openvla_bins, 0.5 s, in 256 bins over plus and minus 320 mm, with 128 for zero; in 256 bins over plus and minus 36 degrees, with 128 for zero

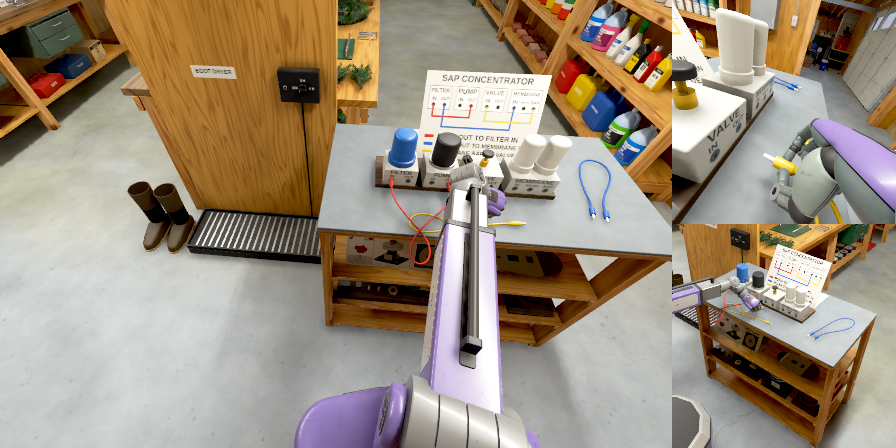R 461 -56 952, 8 28 96, 98 15 -13, 0, tips 17 35 104, 19 60 104, 7 33 70, -8 28 64, -17 31 57. Base. Camera 1583, 0 -65 -76

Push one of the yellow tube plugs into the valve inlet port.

125 125 133 126 119 118 1 128 128 128 128 128 128 128 128 128 128 128 128 128 128 128 128 128 128
